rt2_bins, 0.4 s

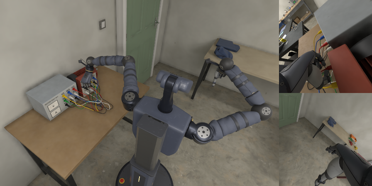R 506 -185 397, 0 0 -100, 100 0 0, 96, tips 15 -12 123, 21 106 124, 4 106 125, -13 107 122, -28 104 102. L 190 717 140, 19 2 -98, 98 5 19, 7, tips 17 -31 106, 18 -62 108, 6 -43 74, -10 -40 66, -21 -39 59. Base. Camera -583 -149 1107, 66 32 -68, 49 -87 7

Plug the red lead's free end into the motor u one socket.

0 128 128 128 128 128 128 0 128 128 128 128 128 128 128 128 128 128 128 128 128 128 128 125 96 167 128 128 128 238 128 128 128 128 128 128 128 128 128 128 128 128 128 128 128 128 128 128
